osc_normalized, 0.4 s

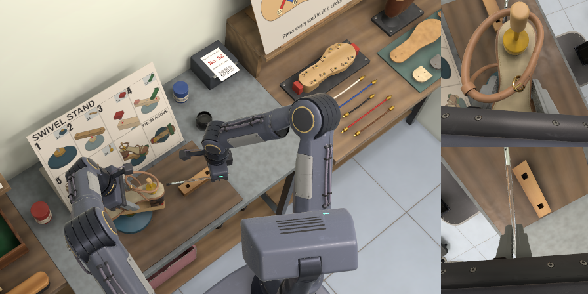R 440 -217 931, -1 0 -100, 89 -45 -1, 4. L 528 11 927, -23 -45 -87, -89 45 0, 52. Base. Camera -161 325 2590, 35 -32 -88, -62 -78 4

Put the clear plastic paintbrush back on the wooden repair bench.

[0.000, 0.000, 0.002, 0.000, -0.001, 0.008, 1.00, 0.000, 0.000, 0.000, 0.000, 0.000, 0.000, 0.39, 0.000, 0.000, 0.000]
